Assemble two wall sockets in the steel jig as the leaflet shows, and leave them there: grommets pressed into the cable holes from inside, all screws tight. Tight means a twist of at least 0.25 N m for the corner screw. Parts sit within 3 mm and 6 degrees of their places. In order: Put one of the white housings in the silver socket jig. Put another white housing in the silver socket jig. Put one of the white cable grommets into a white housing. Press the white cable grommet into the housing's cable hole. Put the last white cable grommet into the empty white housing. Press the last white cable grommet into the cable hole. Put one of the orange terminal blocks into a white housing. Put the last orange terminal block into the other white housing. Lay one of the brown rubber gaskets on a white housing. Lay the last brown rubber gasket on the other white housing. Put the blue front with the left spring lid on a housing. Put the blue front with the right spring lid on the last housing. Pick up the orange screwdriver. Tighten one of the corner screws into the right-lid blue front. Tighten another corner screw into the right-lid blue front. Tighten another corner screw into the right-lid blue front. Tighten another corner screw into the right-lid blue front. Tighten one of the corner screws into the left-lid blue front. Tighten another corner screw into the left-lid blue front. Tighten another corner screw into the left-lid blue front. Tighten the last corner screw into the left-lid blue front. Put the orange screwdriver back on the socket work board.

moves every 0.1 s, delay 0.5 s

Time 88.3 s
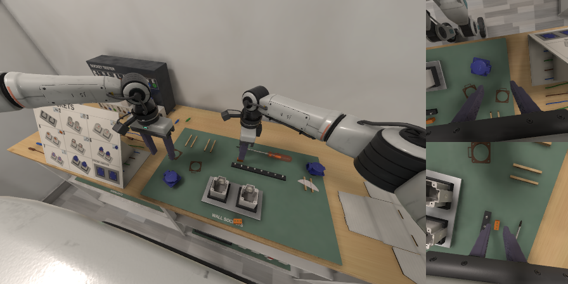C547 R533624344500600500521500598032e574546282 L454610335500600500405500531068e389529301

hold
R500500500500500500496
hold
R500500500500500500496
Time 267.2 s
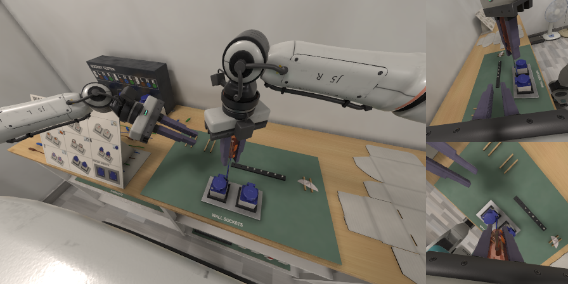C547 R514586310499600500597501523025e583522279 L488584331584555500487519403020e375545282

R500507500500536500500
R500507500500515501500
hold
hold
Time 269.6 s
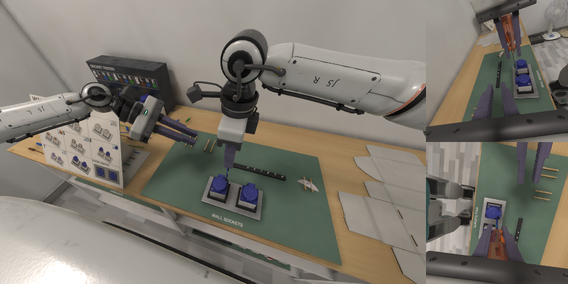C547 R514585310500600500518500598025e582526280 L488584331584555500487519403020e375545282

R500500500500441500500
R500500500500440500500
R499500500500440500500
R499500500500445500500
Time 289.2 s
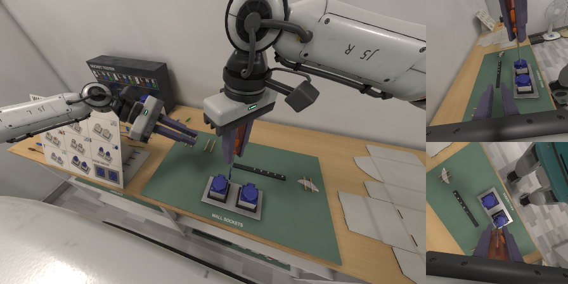C547 R513573303501600501420501440025e582521279 L488584331584555500487519403020e375545282

hold
R500505500
R500509500
R500510500
R500509500
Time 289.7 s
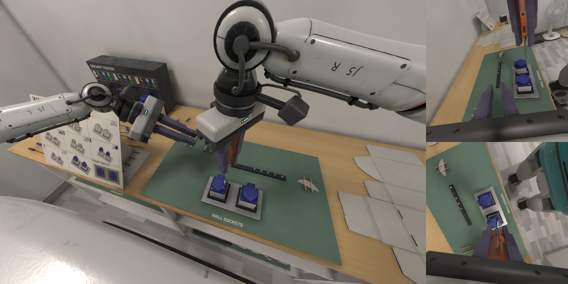C547 R511577300500600500425500434025e582524279 L488584331584555500487519403020e375545282

R500508500
R500506500
R500504500
R500504500
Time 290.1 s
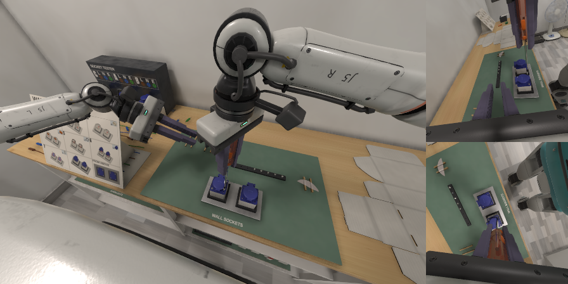C547 R511580300500600500425500434025e582525280 L488584331584555500487519403020e375545282

R500504500
R501503500
hold
hold
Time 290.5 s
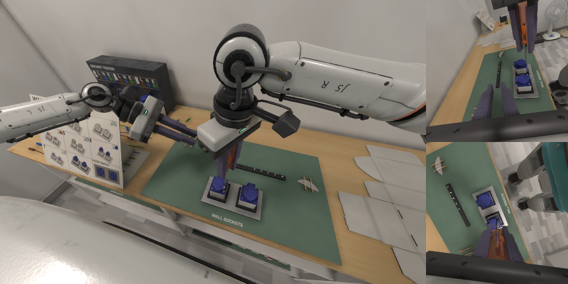C547 R511583300500600500425500434025e582526280 L488584331584555500487519403020e375545282

R500505500
R500507500500504500500
R500507500500525500500
R501507500501548500500
R501507499501559500500
R501507499501561500500
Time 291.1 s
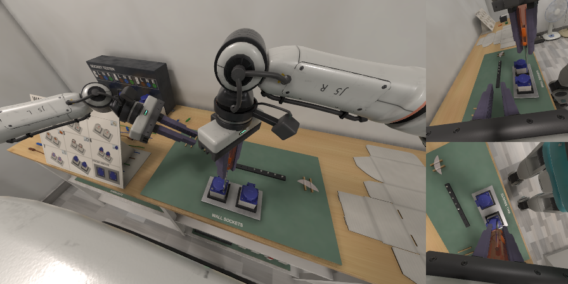C547 R511584300500600500425500434025e582527280 L488584331584555500487519403020e375545282

R501507499500561500500
R501507500500561501500
R501507499500560501500e502493498
R501507499499560501500
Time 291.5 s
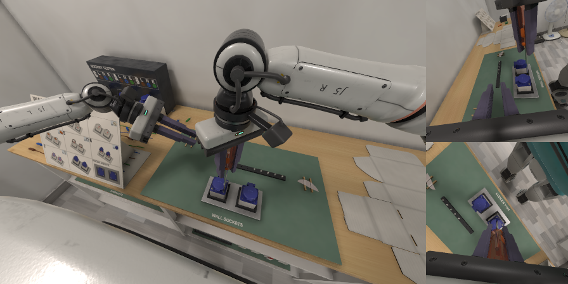C547 R511584300500600500407500464025e582526280 L488584331584555500487519403020e375545282

R501507500499560501500
R500507500499560500500
R500507500499561500500
R500507499499561501500
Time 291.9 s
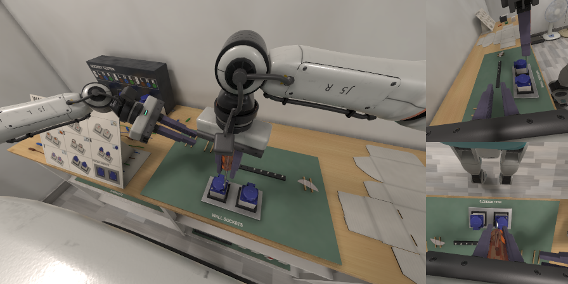C547 R511584300499600502414499552025e583524279 L488584331584555500487519403020e375545282

R501507500499561501500
R500507500499561501500
R500507500499561501500
R500507499499560501500e500490497
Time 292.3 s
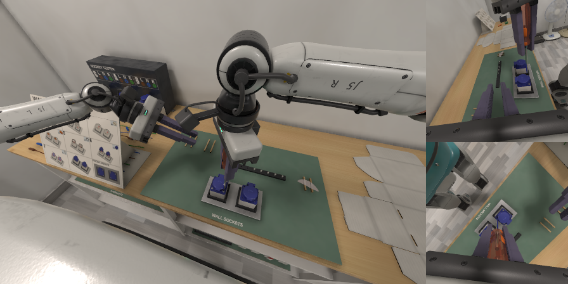C547 R511584300499600502487498599025e583520278 L488584331584555500487519403020e375545282

R500507499499560501500
R500507500499560500500
R500507500499560500500
R500507500499560500500
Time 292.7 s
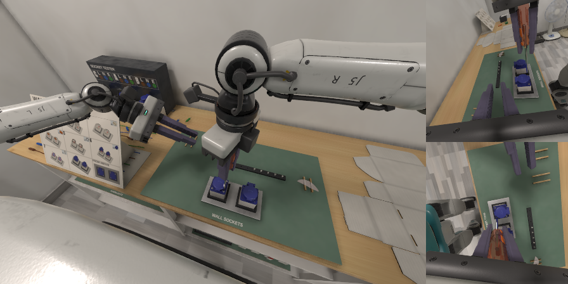C547 R511584300500600501570499572025e583517278 L488584331584555500487519403020e375545282

R501507500500561500500
R501507500500557500500
R500507500500536500500
hold
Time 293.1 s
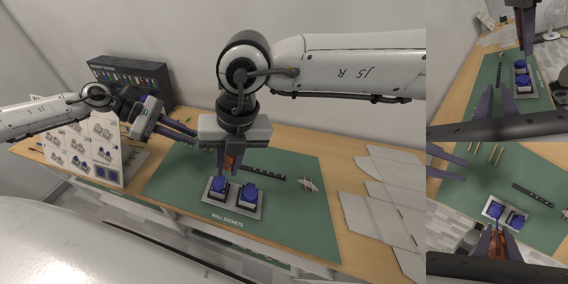C547 R511584300499600501600501490025e583512276 L488584331584555500487519403020e375545282

R501507500
hold
hold
R500503501499501500500
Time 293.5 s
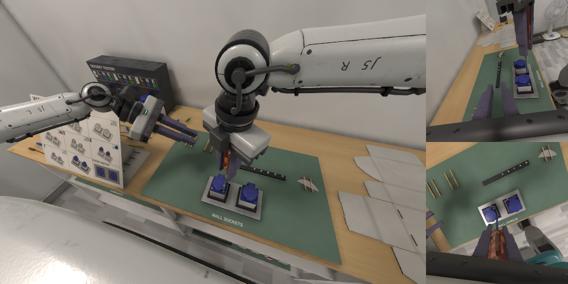C547 R511584300499600501556502417025e582507275 L488584331584555500487519403020e375545282

R500500502498497499500
R500500501499476499500
R500499500500453500500
R500499500500443500500
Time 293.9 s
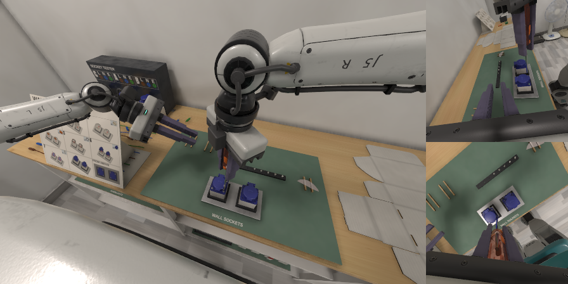C547 R511584300499600502547502412025e581506274 L488584331584555500487519403020e375545282

R500500500500441500500
R500500500500441500500
R500500500500441501500
R500500500500441501500
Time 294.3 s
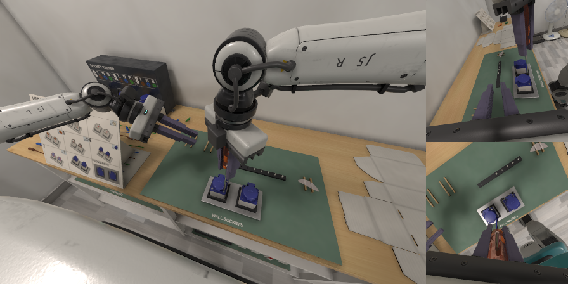C547 R511584300500600500560500420025e581507275 L488584331584555500487519403020e375545282

R500500500500441500500
R499500500500440500500
R500500500500440500500
R500500500500441500500e502506501
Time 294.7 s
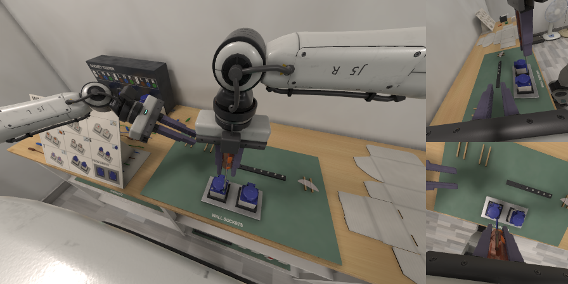C547 R511584300500600500600500495025e582513277 L488584331584555500487519403020e375545282

R501500500500441500500
R500500500500440500500
R500500500500440500500
R500500500500441500500
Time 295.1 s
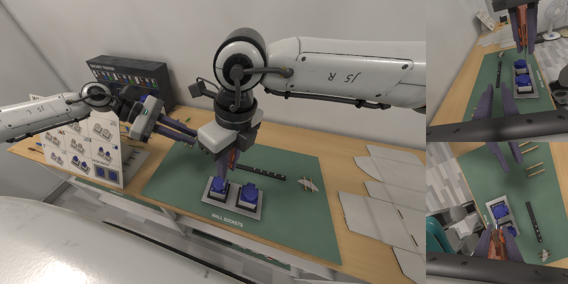C547 R511584300500600500566500575025e582518278 L488584331584555500487519403020e375545282

R500500500500441500500
R500500500500441500500
R499499500500440500500
R499500500500440500500
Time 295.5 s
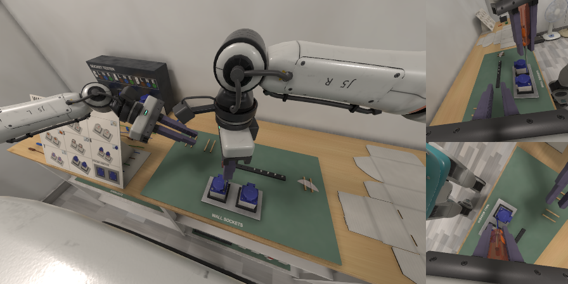C547 R511584300500600500482500598025e583522279 L488584331584555500487519403020e375545282

R500500500500441500500
R500500500500441500500
R500501500500445500500
R500504500500465500500
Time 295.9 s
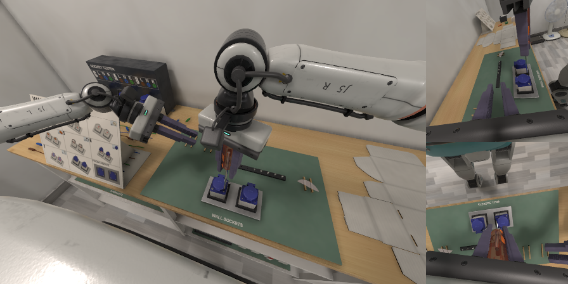C547 R511584300500600500412500548025e583525279 L488584331584555500487519403020e375545282

R500506500500491500500
R500507500500523500500
R500507500500548500500
R500507500500559501500
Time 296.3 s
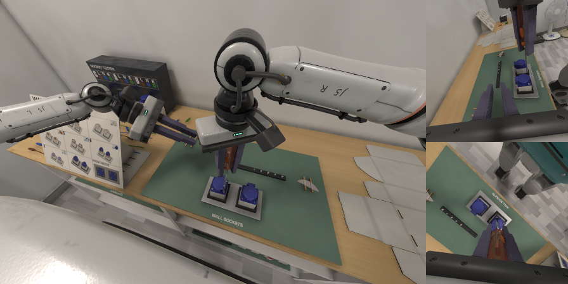C547 R511584300500600500408500461025e582528280 L488584331584555500487519403020e375545282

R501507499501561501500
R501507499501561501500e504495498
R501507500500562501500e504495498
R500507500500562501500e504496498
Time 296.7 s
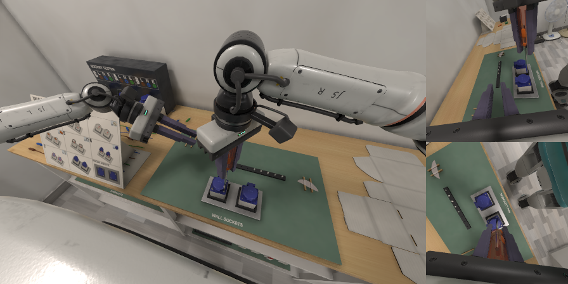C547 R511584301500600500416500446025e582529280 L488584331584555500487519403020e375545282

R500507500500562501500
R500507500500562501500
R500507500500561501500
R500507500500561501500
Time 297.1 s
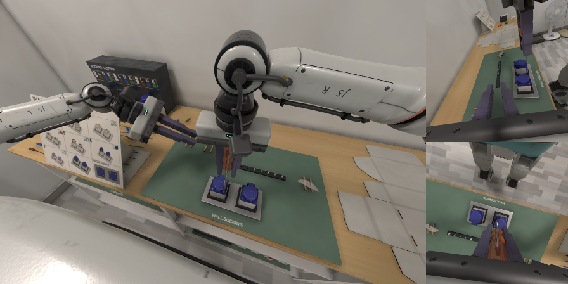C547 R511584300500600501405500530025e583526280 L488584331584555500487519403020e375545282

R500507500500562501500
R500507500500562501500
R500507500500562501500
R500507500500562502500
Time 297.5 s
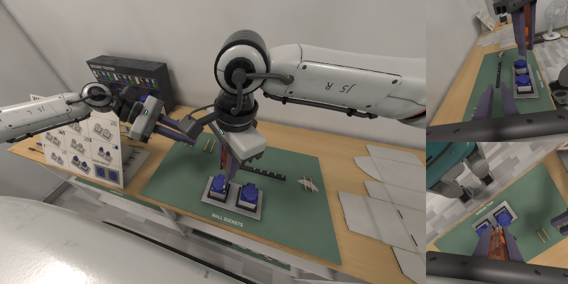C547 R511584300500600501465499594025e583523279 L488584331584555500487519403020e375545282

R500507500500561502500
R500507500500561501500
R500507500500562501500
R500507500500562501500e501490497
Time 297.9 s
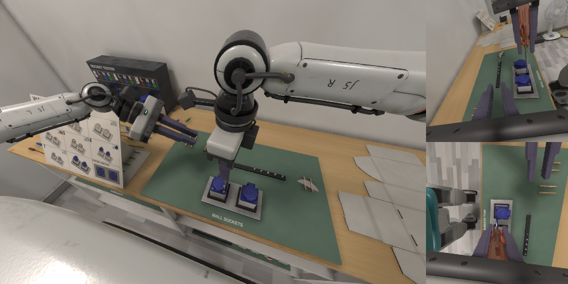C547 R511584300500600501551499586025e583520279 L488584331584555500487519403020e375545282

R500507500500562501500e500489497
R500507500500562501500e500491497
R500507500500557501500e499491497
R500507500500536501500
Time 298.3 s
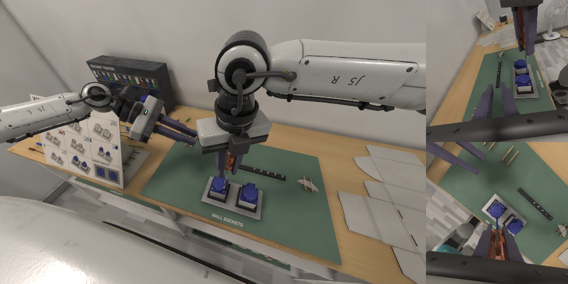C547 R511584300500600501599500514025e583517278 L488584331584555500487519403020e375545282

R500507500500514501500
hold
hold
R500503501499502500500
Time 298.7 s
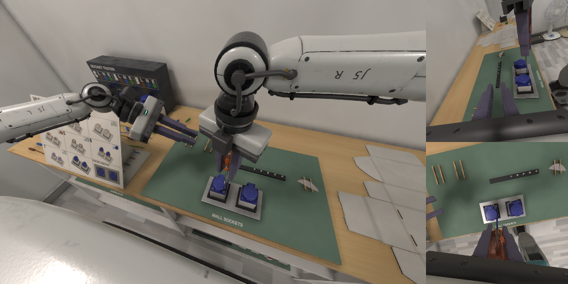C547 R511584300500600501572501430025e583512276 L488584331584555500487519403020e375545282

R499500502499498500500
R500500501499477500500
R500499500500453500500
R500499500500443500500
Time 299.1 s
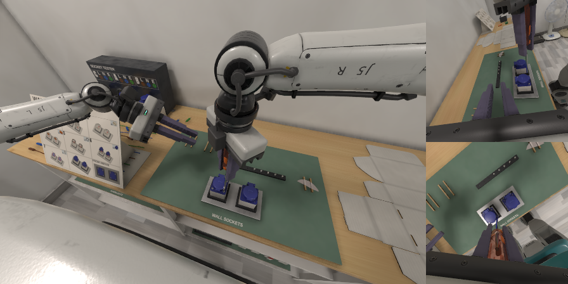C547 R511584300500600501547501412025e582510276 L488584331584555500487519403020e375545282

R500500500500441500500
R500500500500441500500
R501500500500441500500
R500500500500440500500
